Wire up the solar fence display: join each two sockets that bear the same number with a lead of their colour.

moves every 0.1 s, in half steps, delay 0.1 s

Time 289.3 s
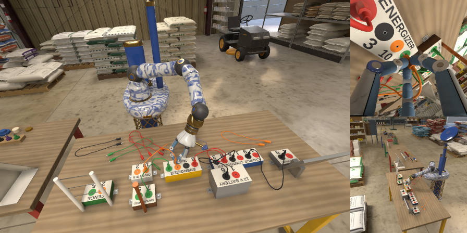C537 R495646367456582463438443447008t500491643i512504645m487504645e507572467

hold
hold
hold
R505508503502502500500m510499496
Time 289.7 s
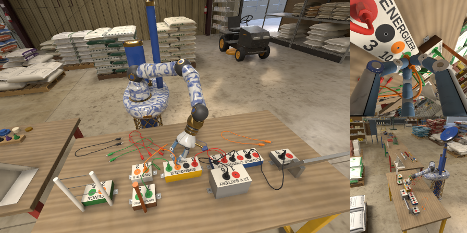C537 R495647367457582463438443447007t500491643i512504645m488504645e507573466

R509516505506502501500
R506516501
R504512499
R500510500
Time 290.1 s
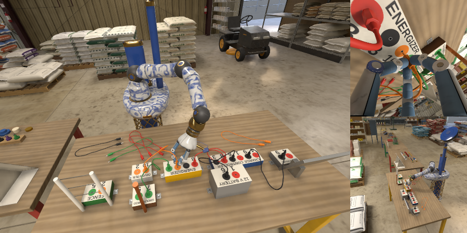C537 R497650367456583466438444446007t500491643i512504645m488504645e507575465

R500510500
Rm511498495
Ri490498495
hold
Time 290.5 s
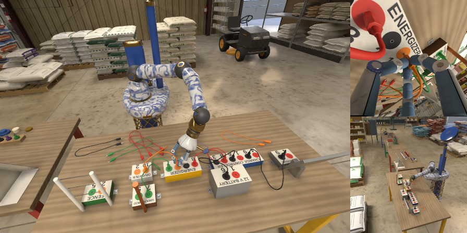C537 R497651367456583465437444446007t500491643i512504645m488504645e507576465

hold
hold
Rm511498495
R500504500
R500506500
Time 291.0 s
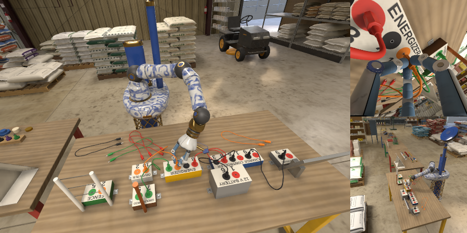C537 R497651368456583465437444446007t500491643i512504645m488504645e507576465

Rt500499500
Ri490498496
hold
Rt500501500i491498496m509497495
R498504500500496500500e503504508
